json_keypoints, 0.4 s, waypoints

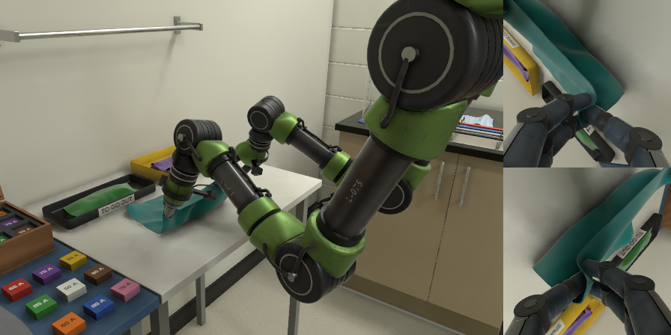R 650 -103 90, 63 37 -68, 25 74 63, 0, tips 0 -3 145, 12 3 147, -12 4 147. L 650 86 90, 62 -38 -69, -24 74 -63, 0, tips 0 3 144, 12 -4 146, -12 -1 147. Base. Camera -16 733 549, 52 -77 -37, -82 -57 2
{"right": {"points": [574.4, -147.1, 171.7, 647.2, -109.9, 83.4, 652.2, -95.2, 95.9], "thumb": [0.0, -3.0, 144.8], "index": [11.5, 3.4, 147.2], "middle": [-11.5, 3.7, 146.9]}, "left": {"points": [575.9, 131.8, 173.1, 647.5, 93.3, 84.2, 652.3, 78.5, 96.7], "thumb": [0.0, 3.5, 144.3], "index": [11.5, -3.7, 146.1], "middle": [-11.5, -1.1, 147.2]}, "base": [0.0, 0.0, 0.000]}

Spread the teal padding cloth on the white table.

{"right": {"points": [535.6, -147.1, 139.6, 603.2, -110.7, 46.8, 607.8, -95.1, 58.5], "thumb": [0.0, 25.8, 125.0], "index": [11.5, -22.5, 131.4], "middle": [-11.5, -21.3, 131.7]}, "left": {"points": [537.9, 132.3, 141.0, 604.8, 95.1, 48.1, 609.2, 79.4, 59.7], "thumb": [0.0, -25.0, 124.8], "index": [11.5, 19.3, 132.6], "middle": [-11.5, 23.6, 132.0]}}
